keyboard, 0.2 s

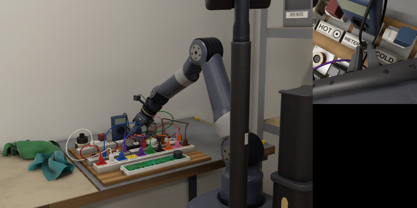R -122 481 1571, -57 79 22, 34 -1 94, 13. Base. Camera 547, -1 22 98, 100 3 0

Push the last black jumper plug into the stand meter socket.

> f6 x13
